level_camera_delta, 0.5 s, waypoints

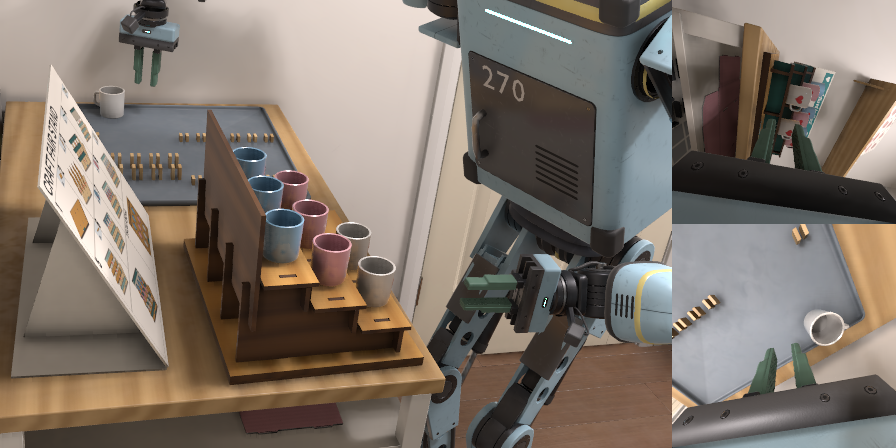R -321 630 1773, -5 100 0, -100 -5 8, 22. L 279 666 1107, -98 -1 -21, 1 -100 0, 24. Base. Camera 724, 5 46 89, 99 -12 0

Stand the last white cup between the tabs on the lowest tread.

R499502501500500500500 L499500501500500500500 B497453531
